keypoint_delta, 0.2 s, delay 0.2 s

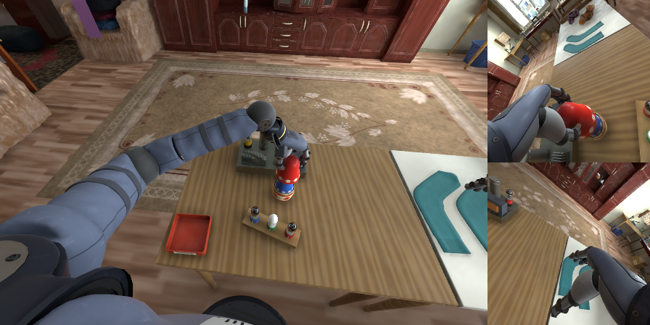R 508 389 199, 0 100 0, 29 0 96, 96, tips 15 -12 123, 21 106 124, 4 106 125, -13 107 122, -28 104 102. L 148 495 409, 1 100 0, -97 1 -24, 49, tips 15 -14 124, 24 -77 125, 6 -78 125, -11 -43 56, -22 -41 51. Base. Head 17 50. Camera 682, 0 77 64, 100 0 0

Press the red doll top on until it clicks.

R500500500 L500555499514500504485500497t502473495i499514498m500513497r500500500l501501501 B500500500
